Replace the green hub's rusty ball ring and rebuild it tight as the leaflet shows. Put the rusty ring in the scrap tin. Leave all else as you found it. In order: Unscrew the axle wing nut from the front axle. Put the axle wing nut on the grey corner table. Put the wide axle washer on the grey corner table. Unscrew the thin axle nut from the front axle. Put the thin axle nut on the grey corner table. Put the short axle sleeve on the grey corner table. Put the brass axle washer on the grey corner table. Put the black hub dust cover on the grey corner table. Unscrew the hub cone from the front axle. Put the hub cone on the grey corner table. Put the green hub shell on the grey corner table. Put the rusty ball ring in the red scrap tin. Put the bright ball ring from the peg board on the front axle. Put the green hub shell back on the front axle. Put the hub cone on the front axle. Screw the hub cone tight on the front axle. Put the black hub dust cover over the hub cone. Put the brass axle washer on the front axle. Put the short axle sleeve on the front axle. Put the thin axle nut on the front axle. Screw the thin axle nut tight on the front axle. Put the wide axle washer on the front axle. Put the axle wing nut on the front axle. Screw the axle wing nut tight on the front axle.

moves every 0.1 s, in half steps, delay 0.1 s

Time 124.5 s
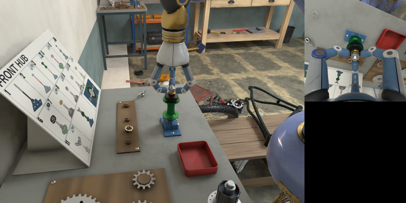C532 R513577392500600500480500402029t500477632i518512632m479511632e589498415

R501498502500624500500
R499498503500624500500
R500498500500626500500
R500498500502626499500
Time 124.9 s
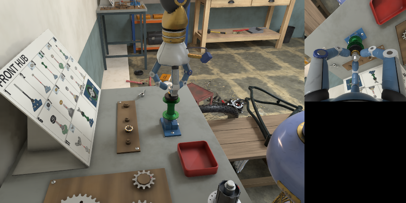C532 R513577392500600500411500454028t500478633i519511633m481511633e589489407

R500498500502624499500
R500500500501622502500
R501500502501624502500
R501498502500622500500
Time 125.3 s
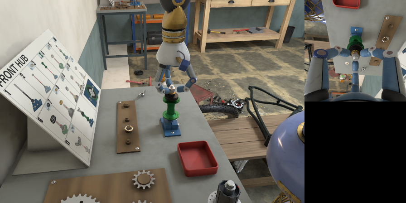C532 R513577392500600500409500541028t500478633i519511633m481511633e587482397

R500498500500624500500
R500498500500626500500
R500498500500624500500e498492484
R500500500500624500500t500503500i498498500m502498500e501500497
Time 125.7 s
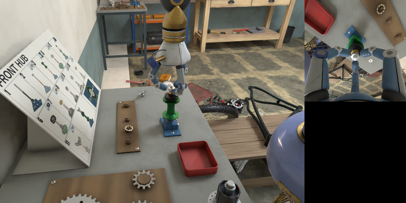C532 R513577392500600500474500597028t500478633i519511633m481511633e586478389

R501500502502624499500t500505500i496497500m504497500e500500500
R500500500502616499500i496497500m504497500e500500500
R500500500500574500500t500504500i495498500m505498500
R500500500500528500500t500499500i495498500m505498500
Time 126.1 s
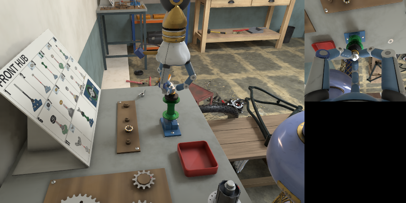C532 R513577392500600500558500581020t500482633i516509633m484509633e585478389

Ri495498500m505498500
Rt500501499i499499499m501499499
R500500500500492500500t500507496i493496494m507496494
R500500500500450500500t500511494i488493490m512493490
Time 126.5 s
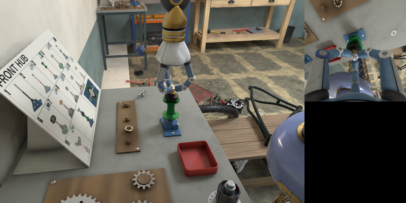C532 R513577392500600500568500574016t500481633i513507634m487508634e585477388

R500500500500404500500t500510494m513493490
R502500499498382501500t500508495i489493492m511494492
R502498499498376501500t500507496i491494493m510495493
R502498499500376500500t500506496i491494494m509495494
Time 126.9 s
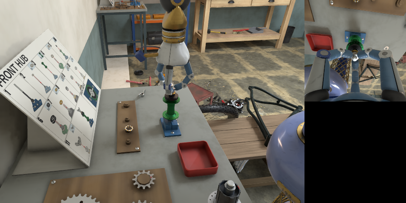C532 R513577392500600500518500598013t500484632i512507632m488507632e587480394

R502500499500376500500i491495494
R502500499500374500500i491495494
R502500499497374499500
R502500499499374498500t500505497i492495494m508495495
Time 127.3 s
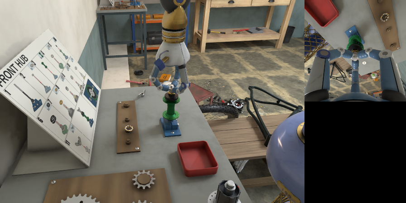C532 R513577392500600500435499576014t500484632i512508632m488507632e589486403

R502500499500376500500m508496495
R502500499500376500500e502548547
R502500499497374499500
R502500499499376498500
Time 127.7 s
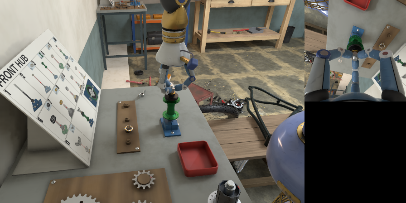C532 R513577392500600500400500495014t500485632i512508632m487508632e589495413

R502500499500376500500
R502500499500374500500
R502500499498376501500e495550530
R499500498500376500500
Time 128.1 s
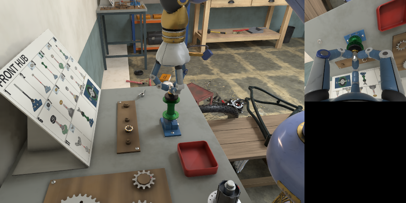C532 R513577392500600500442500419014t500485632i512508632m487508632e589504420

R499500498500376500500
R499500498500374500500e491546519
R500500500500376500500
R500500500500376500500e496516506
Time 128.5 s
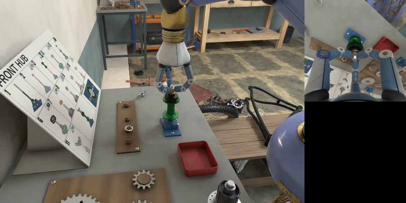C532 R513577392500600500527500404014t500484632i512508632m487508632e587514425

R499500498500374500500e499494498
R499500498500374500500e499496498
R499500498500384500500t500504498i494496496m507497496
R499500498500428500500t500501499i498499499m502499499
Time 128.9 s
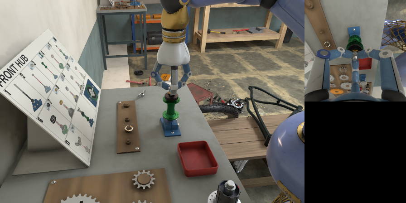C532 R513577392500600500592500461014t500484632i512508632m488508632e587516426

R499500498500484500500t500499500i500501500m499500500
R499500498500548500500t500498500i501500500
R500500500500598500500t500498500i501501500m498501500
R500500500500622500500t500497500i501501499m497501500e507462484
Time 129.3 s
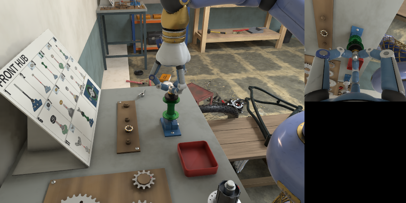C532 R513577392500600500597500478017t500483632i514509633m487508632e587517426

R500500500500624500500t500495500i503503499m495503500
R500500500500624500500t500495500i504503499m495502500
R500498500500624500500t500498500i503502500
R500498500500624500500
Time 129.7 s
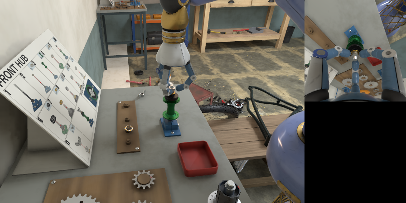C532 R513577392500600500545500411026t500478632i517511632m482511632e588508422

R501498502500624500500i501500501e503458471
R501498502500626500500
R500498500500624500500
R500498500500624500500
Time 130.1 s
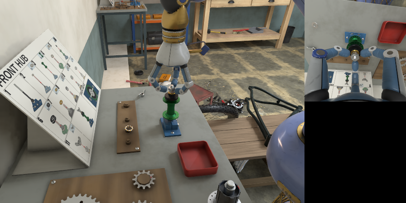C532 R513577392500600500458500409029t500478632i519511632m481511633e589498416

R500500500500622500500
R501500502500626500500
R500498500500624500500
R500498500500622500500
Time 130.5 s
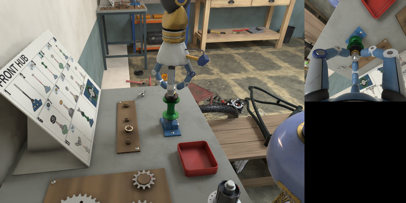C532 R513577392500600500403500476029t500478632i519511633m481511633e589489407

R500498500500622500500
R501498502500622500500
R501498502502626499500
R500500500502626499500
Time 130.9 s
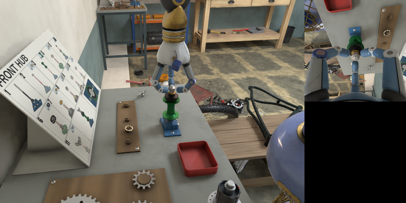C532 R513577392500600500420500559029t500478632i519511633m481511633e588482397

R500500500500624500500
R501498502501624502500
R500498500501624502500t500503501i498498500m502499500e497490482
R499498498502622499500t500505501i496497500m504498500e498498494
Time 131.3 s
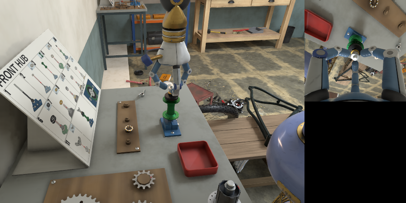C532 R513577392500600500497500600029t500478632i519511633m481511633e586478389

R501500502500616500500i496497500e499502503
R500500500500576500500t500504500i495498500m504497500
Rt500504500i495498500m504497500
Rt500499500i495498500m504497500
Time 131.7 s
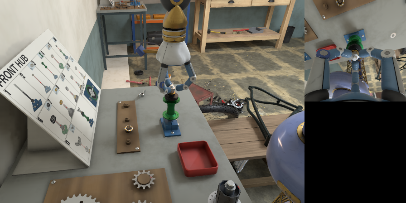C532 R513577392500600500566500575020t500482633i515508633m484509633e586477388

Ri500500499m505498500
R501500502500492500500t500502498i497498498m503499498
R500500500500450500500t500506496i493496495m506497495
R500500500500404500500
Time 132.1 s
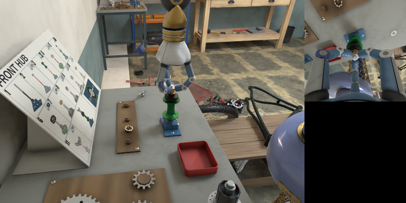C532 R513577392500600500566500575017t500482633i514508633m487507633e586477388

R500500500500380500500m506497495
R500500500500374500500t500505497i493495495m507497495
R502500499498374501500t500506497i492495494m508497495
R502500499497376499500
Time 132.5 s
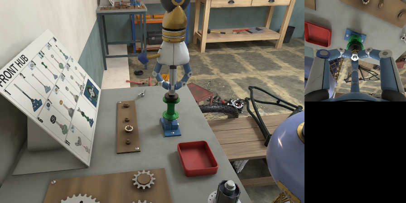C532 R513577392500600500495500600014t500484632i512508632m487507632e587481396

R502500499499374498500
R502500499500376500500i491494494m508496495
R501500497498374501500
R502500499498376501500e503546549
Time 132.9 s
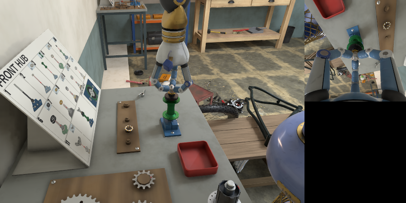C532 R513577392500600500419500558014t500485632i513508632m487507632e589488406

R502500499500378500500
R502500499500374500500
R501500497499376498500e496550538
R502500499499376498500
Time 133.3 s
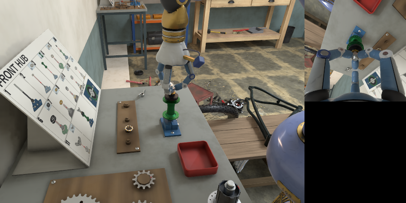C532 R513577392499600500404500474014t500485632i512508632m487507632e589497415

R502500499500374500500
R501500497500374500500
R499500498500374500500e494548526
R499500498500376500500
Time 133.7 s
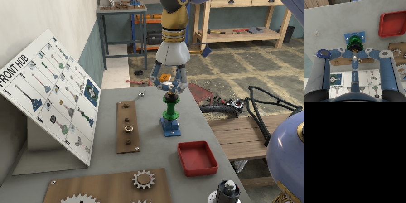C532 R513576392500600500460500408014t500485632i512508632m487507632e588507421

R499500498500376500500
R499500498500374500500
R499500498498374501500e497518508
R500500500500374500500m509498495e500500500
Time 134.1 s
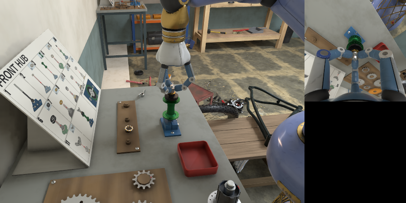C532 R513576392500600500547500412014t500484632i512508632m487507632e587516426

R499500498500376500500e497500499
R499500498500384500500t500504497i493496495m506498496
R499500498500426500500t500501499i497499498m502499499
R499500498500482500500t500499500i499500500m499499500
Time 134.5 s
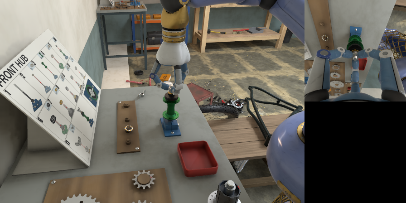C532 R513576392500600500598500479014t500484632i513508632m488508632e587517426

R499500498500550500500t500499500i501500500m499500500
R500500500500598500500t500498500i501500500m498501500
R500500500500620500500t500497500i501501499m498501500e507462484
R500500500500624500500t500495500i504503499m495503500
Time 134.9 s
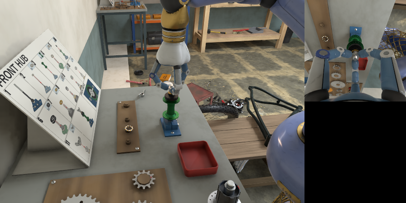C532 R513576392500600500591500458018t500482632i515508633m486508632e587514425

R500500500500624500500t500495500i504503499m495503500
R500500500502626499500t500497500m496502500
R500498500500624500500t500500501e504458472
R501498502500624500500t500501500
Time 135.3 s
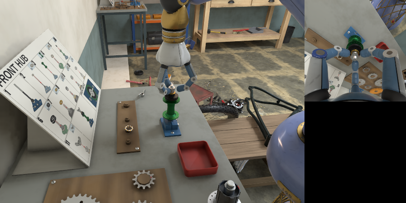C532 R513577392500600500524500403028t500477632i519511632m481511632e588505420

R501498502500624500500t500501500
R500498500500626500500
R500498500500624500500m501500500
R501498502500626500500
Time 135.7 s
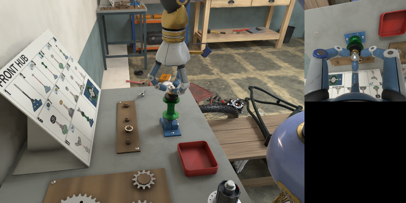C532 R513577392500600500440500420029t500478632i520512632m480511632e589496413

R501498502500622500500
R500500500500624500500
R500500500500624500500
R500498500500626500500
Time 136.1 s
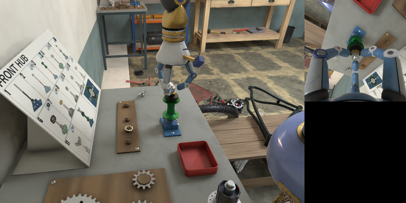C532 R513577392500600500400500497028t500478632i520512632m481511632e589487404

R501498502502626499500
R501498502502626499500
R500498500500624500500
R500498500501624502500
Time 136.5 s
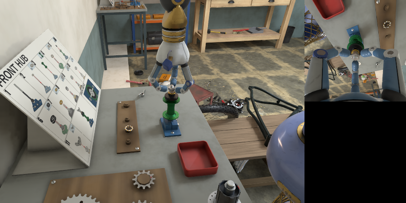C532 R513577392500600500435500576028t500478632i520512632m481511632e587481395

R500500500501624502500
R500500500500622500500t500502500i498499500m502499500e496490480
R500498500500624500500t500505500i496498500m504497500e498498494
R501500502502616499500e502502504
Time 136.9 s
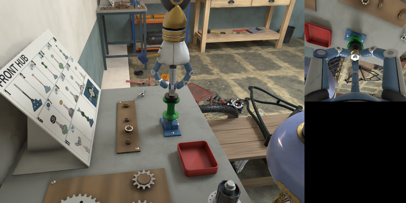C532 R513577392500600500519500598028t500478632i519511632m482511632e586477388

R502500499502574499500t500504500i496498500m504497500
R502500499500528500500t500499500i496497500m504498500
Rm504498500
R500500500500500500500i496497500m501500500
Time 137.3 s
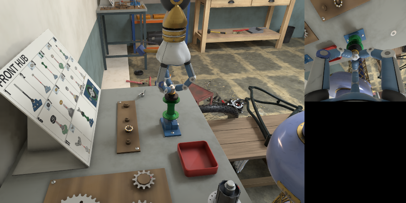C532 R513576392500600500568500574018t500482633i515509632m486508633e586477388

R498500501t500501499i499499499m502499498
R498500501500492500500t500504498i496498497m505497496
R500500500500450500500t500505497i495497495m507496495
R500500500500404500500t500504498i496498497m506497496
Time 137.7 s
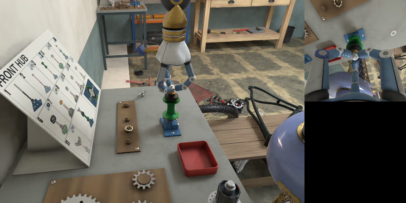C532 R513577392500600500566500575016t500482632i513508632m487507632e586477388

R500500500500380500500i495497497m506497496
R499500498498376501500t500504498i495496497m507497496
R499500498497376499500t500505498i494496496m508497495
R501500497499376498500i493495495m509496495
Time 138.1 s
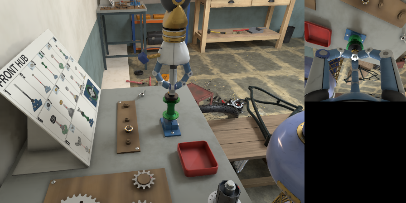C532 R513577392500600500495500600015t500483631i513508632m487507632e588481396

R501500497500376500500
R501500497498376501500
R501500497498376501500i492495495
R502500499500374500500
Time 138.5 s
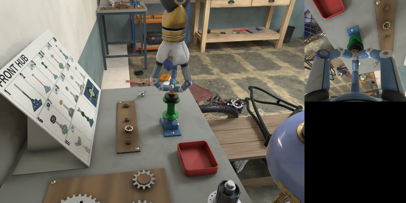C532 R513576392500600500419500559014t500484631i513508632m488507632e589488406

R501500497500376500500e499548546
R501500497499376498500
R502500499499376498500
R502502499500374500500
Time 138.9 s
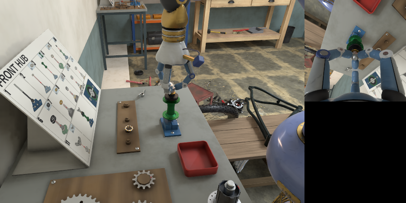C532 R513576392500600500403500474014t500484632i512508632m488507632e589498415

R502502499500376500500e496548532
R502500499500376500500
R501500497500374500500
R502500499500374500500e492546523
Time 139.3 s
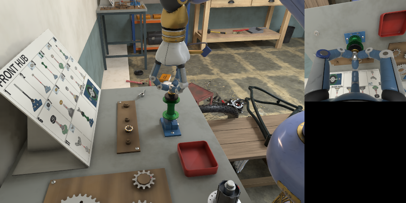C532 R513576392500600500460500408014t500484632i512508632m488507632e588507422

R500502500500374500500
R500502500500376500500e494528511
R500500500500376500500e495512504
R500500500499376498500e498504501
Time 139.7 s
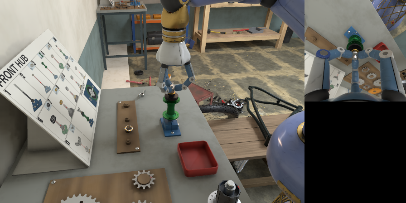C532 R513576392500600500547500412014t500484632i512508632m488507632e587515426

R500500500497376499500e498504501
R499500498498382501500t500504498i495496497m507497496
R497500499500426500500t500501499i498499499m502499499
R497500499500484500500t500499500i500500499m499500500
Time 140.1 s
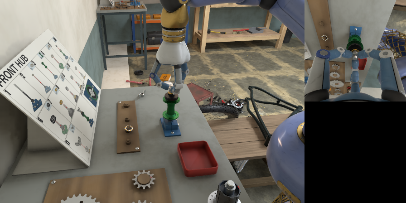C532 R513576392500600500598500480014t500484632i513508632m488507632e587517426

R499502498500548500500t500498500i501500500m499500500
R500502500500598500500t500498500i501500499m498501499e508468488
R500500500502622499500t500497500i501501500m498501500
R500498500502624499500t500496500i503503500m495503500e508460482
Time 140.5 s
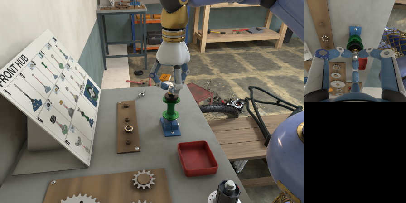C532 R513576392500600500591500458018t500482632i515508632m486508632e587515425

R500498500502624499500t500496500i504503500m494503500
R501500502500622500500t500498501m496502500
R500500500501624502500i502500500
R500498500500626500500
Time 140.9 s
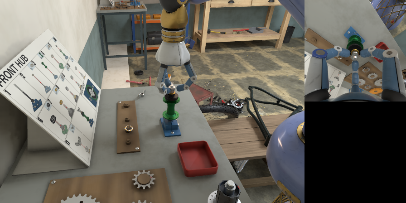C532 R513576392500600500525500403028t500478632i519511632m481511632e588506421

R500498500500626500500e502458469
R500498500500626500500
R503498501500624500500
R501498502500624500500
